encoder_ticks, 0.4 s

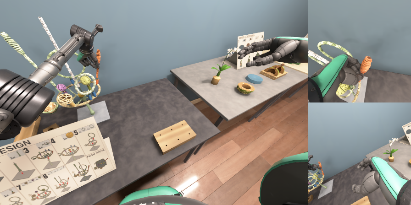R joints 10 43 47 119 85 -91 47, 408 -381 485, 29 79 -54, 94 -34 0, 53, tips 15 13 124, 24 81 125, 7 81 125, -10 40 66, -21 39 59. L joints 85 7 -50 28 24 -72 75, 758 206 325, 20 -22 -95, -61 -79 5, 0, tips 16 -41 124, 24 -59 126, 6 -48 123, -10 -43 56, -22 -42 51. Torso joints 305. Base. Head -10 42. Camera 111 -15 642, 68 -13 -72, -18 -98 1
2165,2534,2578,3399,3012,1015,2588,53,15,13,124,24,81,125,7,81,125,-10,40,66,-21,39,59,3012,2130,1480,2370,2325,1228,2905,0,16,-41,124,24,-59,126,6,-48,123,-10,-43,56,-22,-42,51,305,0,0,2048,1933,2528

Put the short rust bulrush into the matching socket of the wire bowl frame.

2165,2534,2577,3400,3012,1015,2589,53,15,13,124,24,81,125,7,82,125,-10,40,66,-21,39,59,3002,2140,1480,2399,2323,1215,2912,0,18,-61,116,21,-44,120,5,-42,119,-10,-43,55,-22,-42,51,305,0,0,2048,1933,2528
